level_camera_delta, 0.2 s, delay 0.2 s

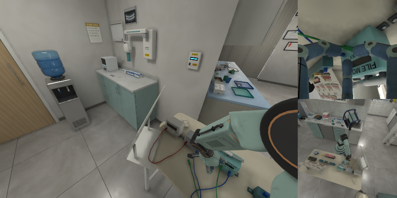R 355 592 276, 52 86 2, 56 -36 75, 21, tips 0 -19 133, 16 9 133, -16 9 133. Base. Camera 1521, 0 52 85, 100 0 0

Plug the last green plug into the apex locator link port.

R453517501501474527499t500500500i501500499m499501500
